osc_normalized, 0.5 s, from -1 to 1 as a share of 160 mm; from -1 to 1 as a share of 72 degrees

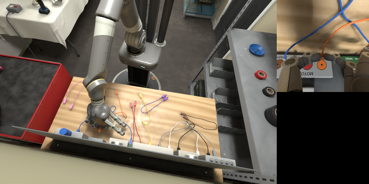R 652 -6 900, 48 12 -87, -17 98 4, 6, tips 0 -17 156, 30 124 158, 0 12 159, -30 127 155. Base. Camera 760 216 1666, -45 -11 -89, -30 95 3

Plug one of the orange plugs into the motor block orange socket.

[0.037, 0.008, 0.038, 0.000, 0.000, 0.000, 1.00, 0.000, 0.000, 0.000, 0.000, 0.000, 0.000, 0.000, 0.000, 0.000, 0.000, 0.000, 0.000, 0.000, 0.000, 0.000]
